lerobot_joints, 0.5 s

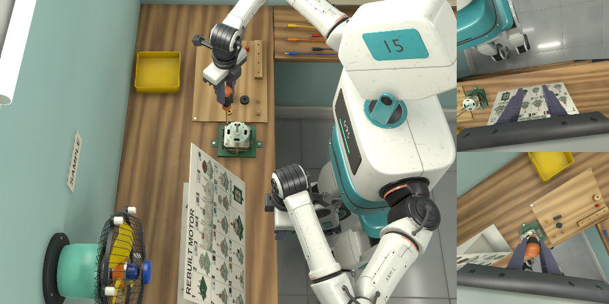R joints 105 57 -89 111 -78 99 104, 413 -256 228, 0 0 -100, -75 -66 0, 31. L joints 109 47 -79 121 -66 104 -111, 339 177 283, 0 0 -100, 16 99 0, 51. Torso joints 371. Base. Camera 526 628 1578, -6 -46 -89, -99 14 -1
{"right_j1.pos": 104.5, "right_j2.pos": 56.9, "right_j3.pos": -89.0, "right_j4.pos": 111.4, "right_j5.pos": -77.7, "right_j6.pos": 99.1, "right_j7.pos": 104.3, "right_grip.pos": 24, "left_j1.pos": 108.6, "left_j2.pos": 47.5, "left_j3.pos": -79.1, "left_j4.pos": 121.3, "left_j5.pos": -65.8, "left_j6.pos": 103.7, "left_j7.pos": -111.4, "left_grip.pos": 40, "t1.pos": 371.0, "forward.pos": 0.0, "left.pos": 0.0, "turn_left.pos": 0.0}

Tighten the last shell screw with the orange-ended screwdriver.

{"right_j1.pos": 101.5, "right_j2.pos": 55.8, "right_j3.pos": -85.4, "right_j4.pos": 111.2, "right_j5.pos": -78.7, "right_j6.pos": 100.8, "right_j7.pos": 39.9, "right_grip.pos": 17, "left_j1.pos": 108.5, "left_j2.pos": 47.6, "left_j3.pos": -79.2, "left_j4.pos": 121.4, "left_j5.pos": -65.9, "left_j6.pos": 103.6, "left_j7.pos": -111.4, "left_grip.pos": 40, "t1.pos": 372.0, "forward.pos": -0.1, "left.pos": 0.0, "turn_left.pos": 0.0}
